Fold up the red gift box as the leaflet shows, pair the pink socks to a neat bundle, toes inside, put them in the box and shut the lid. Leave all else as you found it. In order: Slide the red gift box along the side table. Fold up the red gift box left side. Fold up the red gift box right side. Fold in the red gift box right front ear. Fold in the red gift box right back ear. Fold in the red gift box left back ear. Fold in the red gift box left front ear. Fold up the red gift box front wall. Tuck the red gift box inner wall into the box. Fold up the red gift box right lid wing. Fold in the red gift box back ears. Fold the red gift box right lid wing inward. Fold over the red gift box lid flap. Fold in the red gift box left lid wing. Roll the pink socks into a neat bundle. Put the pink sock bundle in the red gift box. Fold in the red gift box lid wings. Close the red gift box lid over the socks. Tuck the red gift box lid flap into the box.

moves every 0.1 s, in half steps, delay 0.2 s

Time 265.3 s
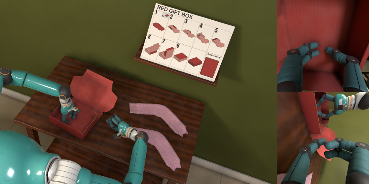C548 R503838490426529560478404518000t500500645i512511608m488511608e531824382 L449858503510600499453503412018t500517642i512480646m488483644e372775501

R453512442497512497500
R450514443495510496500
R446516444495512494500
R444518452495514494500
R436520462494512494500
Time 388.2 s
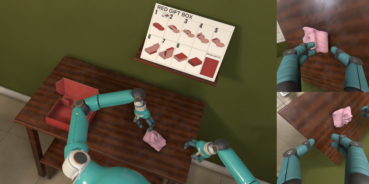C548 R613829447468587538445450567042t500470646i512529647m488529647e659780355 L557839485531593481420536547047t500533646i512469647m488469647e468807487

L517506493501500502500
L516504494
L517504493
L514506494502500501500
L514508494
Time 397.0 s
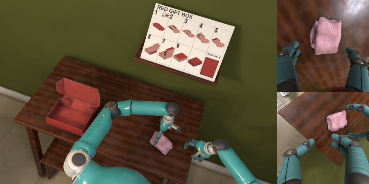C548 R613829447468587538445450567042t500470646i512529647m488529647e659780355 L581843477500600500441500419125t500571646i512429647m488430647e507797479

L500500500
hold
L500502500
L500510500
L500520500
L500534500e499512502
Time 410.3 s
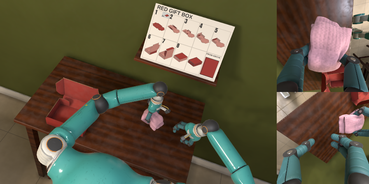C548 R591799451468587538445450567042t500470645i512529647m488529647e639759361 L560811481499600500443500418020t500524646i512487646m488485647e490778472

B499510500
B499509500
B499508500
B499508500
B499507500
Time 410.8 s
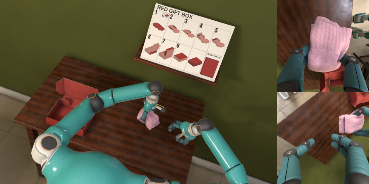C548 R586799452468587538445450567042t500470646i512529647m488529647e634759362 L554811482499600500443500418020t500524646i512487646m488485647e484778473

B499505500
B499504500
hold
hold
B500501500
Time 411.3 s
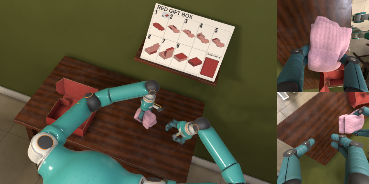C548 R583799453468587538445450567042t500470646i512529647m488529647e630759362 L551811483499600500443500417020t500524646i512487646m488485647e481778474

B500502500
B500504500
B499505500
B499506500
B499507500
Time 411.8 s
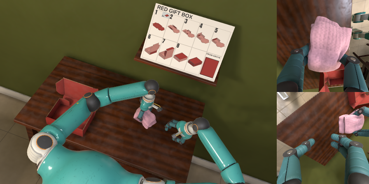C548 R582799453468587538445450567042t500470645i512529647m488529647e629759363 L550811483499600500443500417020t500524646i512487646m488485647e480778474

B499509500
B499510500
B498510500
B498510500
B498510500
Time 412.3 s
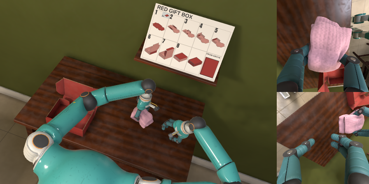C548 R577799454468587538445450567042t500470645i512529647m488529647e625759363 L546811484499600500443500418020t500524646i512487646m488485647e476778475

B499510500
B499510500
B499510500
B499509500
B499508500
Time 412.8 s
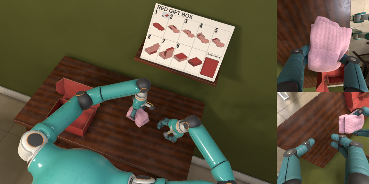C548 R572799455468587538445450567042t500470646i512529647m488529647e620759364 L540811485499600500443500418020t500524646i512487646m488485647e470778476

B499506500
B499505500
B499504500
B499503500
hold
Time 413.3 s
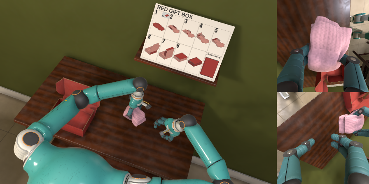C548 R568799455468587538445450567042t500470646i512529647m488529647e616759365 L536811485499600500443500418020t500524646i512487646m488485647e466778477

B500501500
B500502500
B500503500
B500504500
B499506500
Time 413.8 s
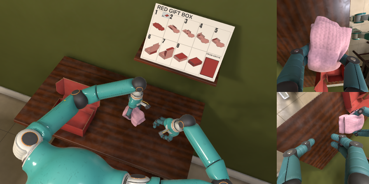C548 R567799456468587538445450567042t500470646i512529647m488529647e615759365 L535811486499600500443500418020t500524646i512487646m488485647e465778477

B499507500
B499508500
B499509500
B498510500
B498510500
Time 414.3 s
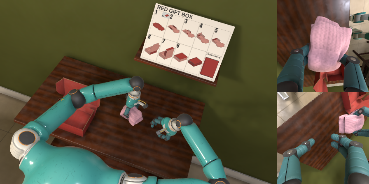C548 R564799456468587538445450567042t500470645i512529647m488529647e612759366 L532811486499600500443500417020t500524646i512487646m488485647e462778478

B498510500
B499510500
B499510500
B499510500
B499509500
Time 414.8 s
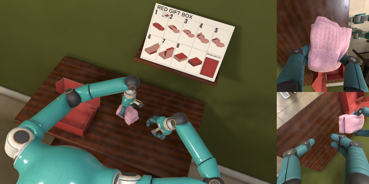C548 R558799457468587538445450567042t500470645i512529647m488529647e606759367 L527811487499600500443500418020t500524646i512487646m488485647e457778478

B499508500
B499507500
B499506500
B499505500
hold
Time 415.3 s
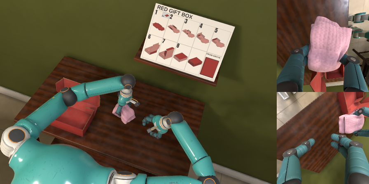C548 R554799458468587538445450567042t500470646i512529647m488529647e602759368 L522811488499600500443500418020t500524646i512487646m488485647e452778479

B500501500
B500501500
B500502500
B499503500
B499504500
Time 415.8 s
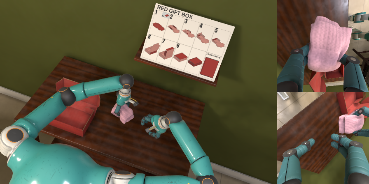C548 R552799458468587538445450567042t500470645i512529647m488529647e600759368 L521811488499600500443500418020t500524646i512487646m488485647e451778480

B499506500
B499507500
B499508500
B499509500
B499509500
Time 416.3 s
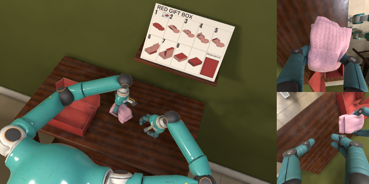C548 R550799459468587538445450567042t500470646i512529647m488529647e597759368 L518811489499600500443500418020t500524646i512487646m488485647e448778480

B499510500
B498510500
B498510500
B499510500
B499510500
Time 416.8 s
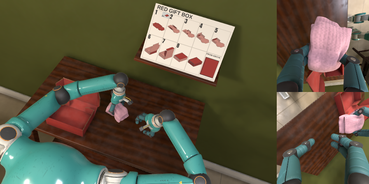C548 R544799460468587538445450567042t500470645i512529647m488529647e591759370 L512811490499600500443500418020t500524646i512487646m488485647e442778481

B499510500
B499509500
B499507500
B499506500
B499505500
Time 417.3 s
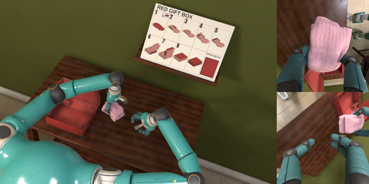C548 R539799461468587538445450567042t500470646i512529647m488529647e587759371 L508811491499600500443500418020t500524646i512487646m488485647e438778482

B499504500
hold
hold
B500501500
B500502500
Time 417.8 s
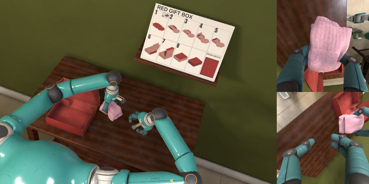C548 R537799461468587538445450567042t500470646i512529647m488529647e585759371 L505811491500600500443500417020t500524646i512487646m488485647e435778483

B499504500
B499505500
B499507500
B499508500
B499508500
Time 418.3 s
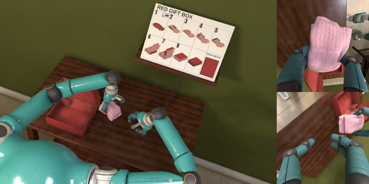C548 R536799461468587538445450567042t500470646i512529647m488529647e583759371 L504811491499600500443500417020t500524646i512487646m488485647e434778483

B499509500
B499510500
B498510500
B498510500
B499510500
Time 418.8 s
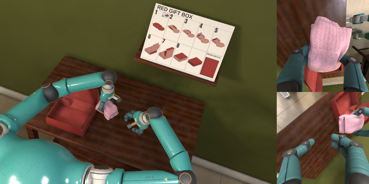C548 R531799463468587538445450567042t500470645i512529647m488529647e578759372 L499811493499600500443500418020t500524646i512487646m488485647e428778484

B499510500
B499510500
B499509500
B499508500
B499506500
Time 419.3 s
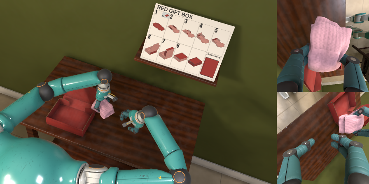C548 R526799464468587538445450567042t500470646i512529647m488529647e573759373 L494811494499600500443500417020t500524646i512487646m488485647e424778485

B499505500
B499504500
hold
B500501500
hold
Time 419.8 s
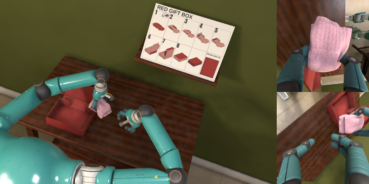C548 R522799464468587538445450567042t500470646i512529647m488529647e570759374 L491811494499600500443500417020t500524646i512487646m488485647e421778485

B500502500
B499504500
B499505500
B499506500
B499508500
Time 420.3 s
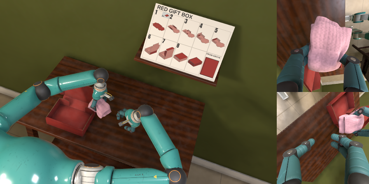C548 R522799464468587538445450567042t500470646i512529647m488529647e569759374 L490811494499600500443500417020t500524646i512487646m488485647e420778486

B499509500
B499509500
B498509500
B498510500
B499510500
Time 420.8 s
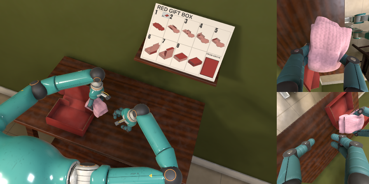C548 R517799465468587538445450567042t500470645i512529647m488529647e565759375 L485811495499600500443500417020t500524646i512487646m488485647e415778486

B499510500
B499510500
B498510500
B498509500
B499508500
